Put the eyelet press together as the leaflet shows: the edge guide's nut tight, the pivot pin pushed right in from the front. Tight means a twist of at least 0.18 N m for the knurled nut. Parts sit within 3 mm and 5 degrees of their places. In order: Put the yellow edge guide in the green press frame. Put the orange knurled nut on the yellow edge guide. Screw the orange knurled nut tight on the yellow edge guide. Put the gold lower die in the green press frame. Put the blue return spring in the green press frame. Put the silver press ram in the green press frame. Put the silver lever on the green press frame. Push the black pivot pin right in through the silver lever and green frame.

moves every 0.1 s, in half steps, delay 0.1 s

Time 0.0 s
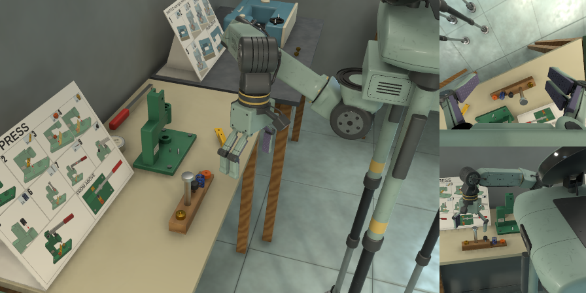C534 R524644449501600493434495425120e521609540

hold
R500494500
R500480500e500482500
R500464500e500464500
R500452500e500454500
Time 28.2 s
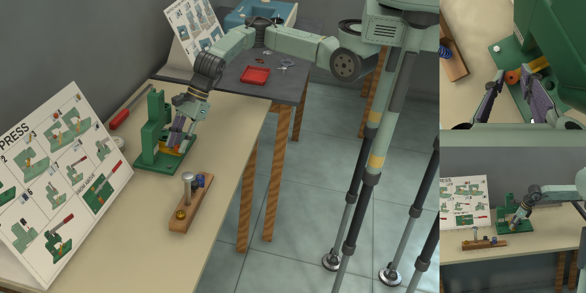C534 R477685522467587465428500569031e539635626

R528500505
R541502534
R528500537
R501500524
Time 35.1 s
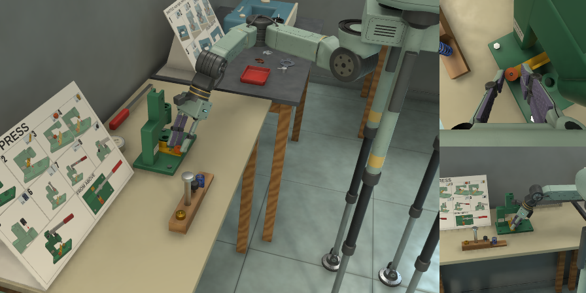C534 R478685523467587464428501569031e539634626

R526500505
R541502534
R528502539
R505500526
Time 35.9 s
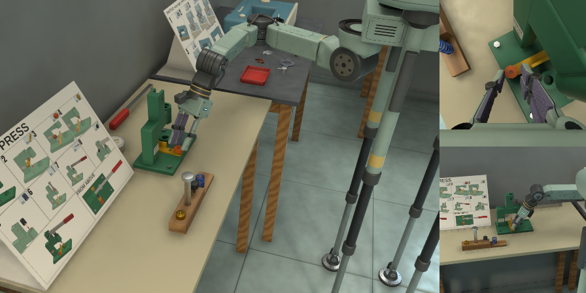C534 R479684524467587464427501569032e539633627

R524502503
R541500534
R528500537e530512535
R503502526e517512519
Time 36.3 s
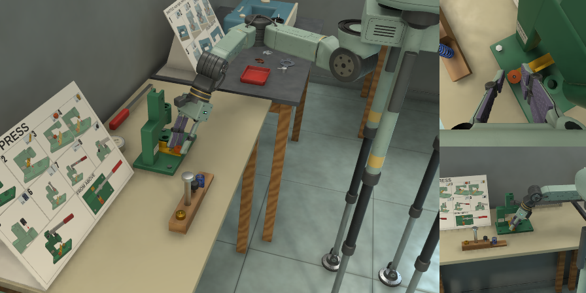C534 R481685524466587465428500569032e540633627

R474502495
R463500470
R477502473
R497506488
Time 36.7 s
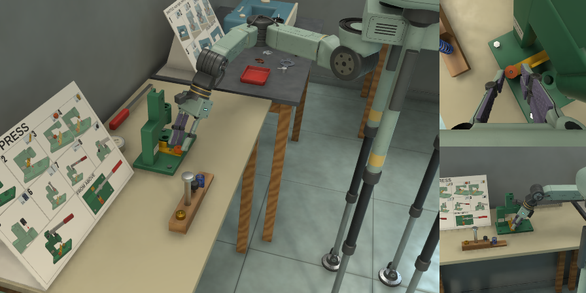C534 R479684524467587464428500569032e540635627

R508504500
hold
hold
hold
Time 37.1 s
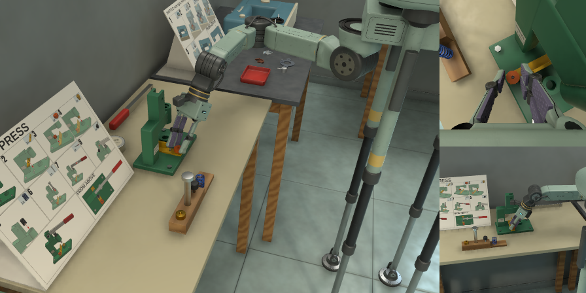C534 R479685523466587465428500569031e539635626

R502500500500500500470
hold
hold
hold
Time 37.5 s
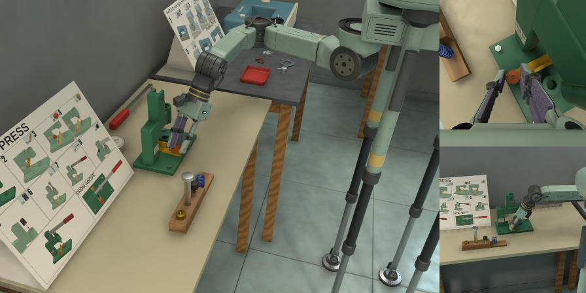C534 R479685523466587465428500569026e539635626

hold
hold
hold
hold
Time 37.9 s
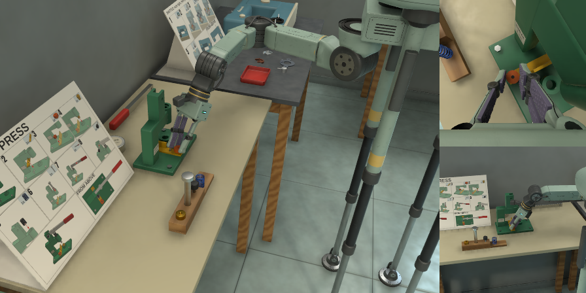C534 R479685523466587465428500569025e539635626

R500500500500512500500
R500500498500524500500
R500500500500528500500
R502498500498528498500
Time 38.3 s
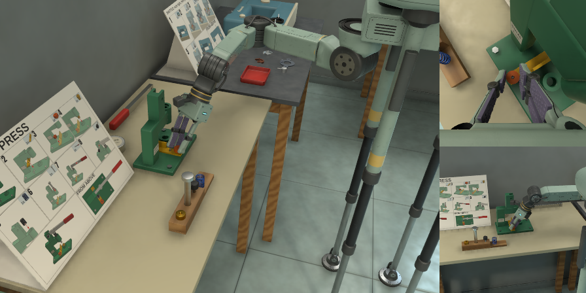C534 R479685523462587469436500577025e538634625

R502498500498528498500
R500498498500526500500
R500498498500528500500
R500498498500528500500
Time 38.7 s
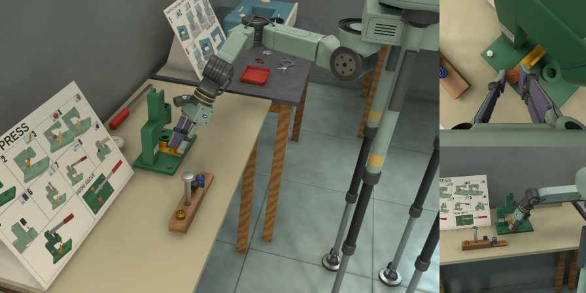C534 R479685523457587477453500588024e536633623

R500498500500528500500
R500498500498528500500
R500500500500494500500
hold
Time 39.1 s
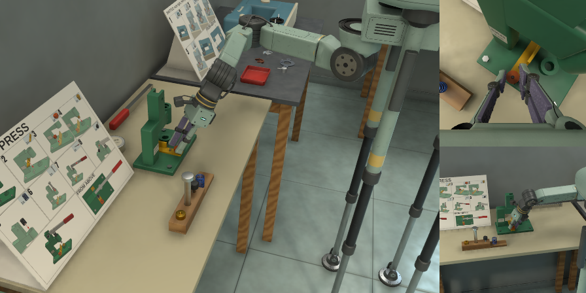C534 R479685523453587485469500595024e533632619

hold
hold
hold
R500500500500500500514
R500500500500500500511
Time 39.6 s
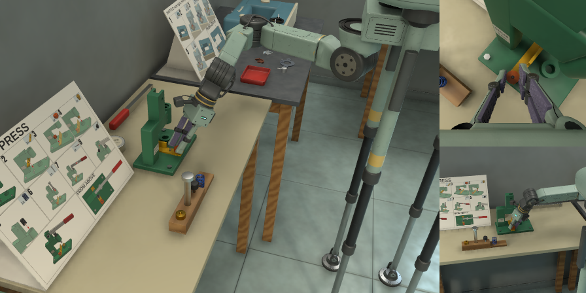C534 R479685523455587482462500592024e534632620

hold
hold
hold
hold
R502492500
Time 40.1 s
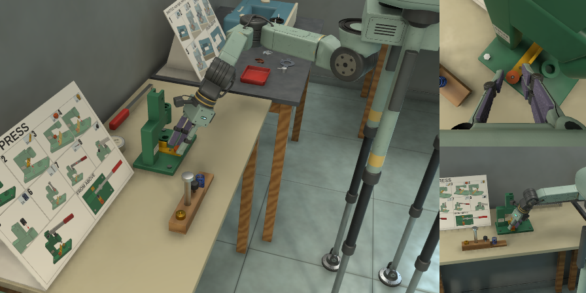C534 R479685523455587482462500592035e534632620

R510462500
R514440501
R512458501
hold
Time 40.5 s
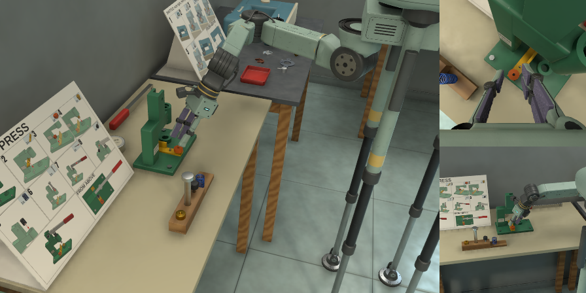C534 R481677523454587481462500592035e535628621

hold
hold
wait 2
R498502500
R498504500
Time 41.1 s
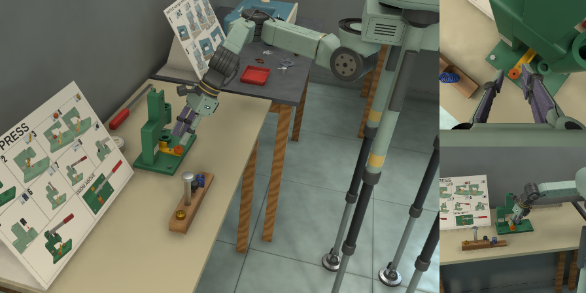C534 R481676523455587482462500592035e535627621

hold
hold
hold
R503468468
R505436434
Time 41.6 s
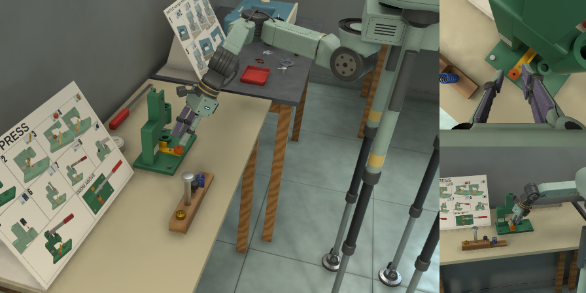C534 R481677523455587482462500592035e535628621

R504426416
R502432414
R498446412500496500500
R496460404500490500500
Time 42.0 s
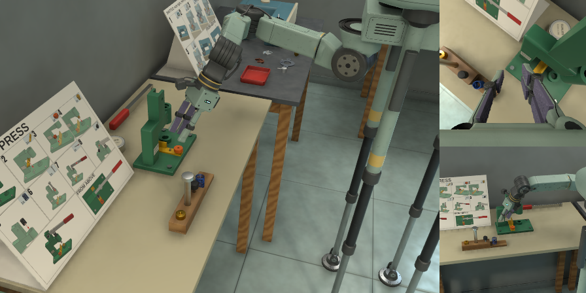C534 R482663507455587482462500592035e527619606

R493476398500478500500
R489488393500466500500
R487494389500462498500
R485498387500462498500
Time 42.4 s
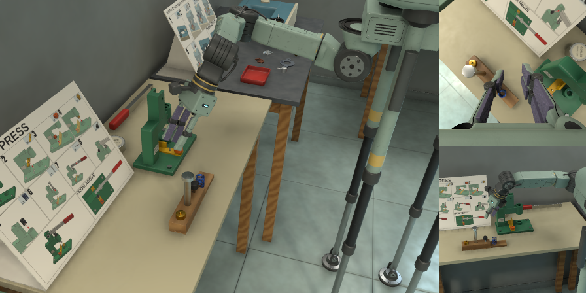C534 R480657485459588476448499586035e521616588

R485500389500462500500
R487504391500460500500
R492512402498460500500
R500524420498462502500
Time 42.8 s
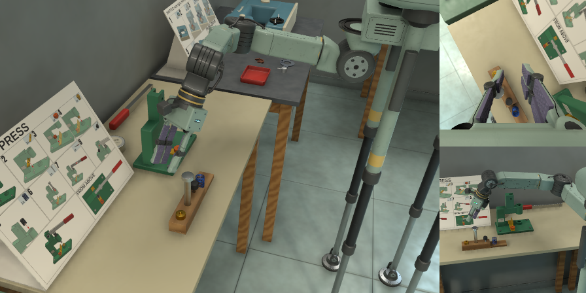C534 R477656461469589466426500568035e519618568

R514544453500462502500
R529566483500462500500
R540582508500462500500
R543584520500464500500
